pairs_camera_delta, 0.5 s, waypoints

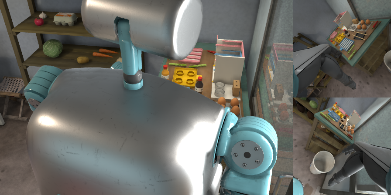R 170 298 1083, 2 81 59, 42 -55 73, 96, tips 15 -12 123, 21 106 124, 4 106 125. L -33 13 1305, 2 81 59, -42 55 -73, 96, tips 15 12 123, 21 -106 124, 4 -106 125. Base. Camera 1836, -3 -81 -59

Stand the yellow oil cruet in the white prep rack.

R: position x=+0 y=+0 z=+0 | L: position x=+0 y=+0 z=+0 rotation rx=+0.0 ry=+0.1 rz=-0.1 | base forward=+45 left=+140 turn_left=-11.5
